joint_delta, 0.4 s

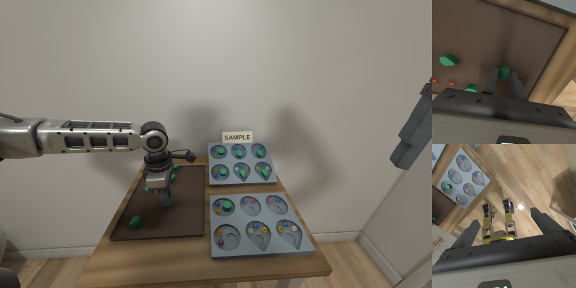R joints 140 37 -102 102 -47 101 -115, 344 -138 334, 0 0 -100, 0 -100 0, 110. L joints 110 74 -119 118 90 -79 -17, 369 331 47, 0 0 -100, -86 -51 -1, 25. Torso joints 331. Base. Camera 121 40 430, 78 39 -49, 44 -90 0

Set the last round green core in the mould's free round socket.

R500500500499500501500500 L531377514543558503642495 B500500500
